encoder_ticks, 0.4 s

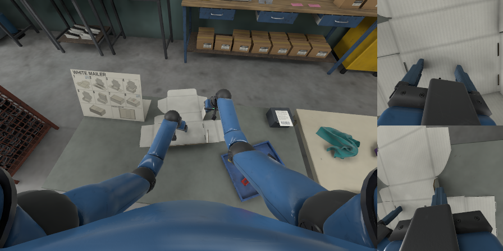R joints -5 32 59 14 -71 0, 692 -117 74, 32 25 -91, 8 -97 -24, 0. L joints -17 18 73 0 -73 0, 591 59 18, 30 -9 -95, -29 -96 0, 80. Torso joints 729. Base. Head 0 58. Camera 96 -1 841, 53 0 -85, 0 -100 0
1997,2416,2717,2206,1238,2047,0,1855,2254,2879,2048,1219,2051,80,729,0,0,2048,2048,2709

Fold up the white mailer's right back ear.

1920,2438,2628,2188,1319,2110,0,1856,2255,2850,2049,1230,2044,80,729,0,0,2048,2049,2709
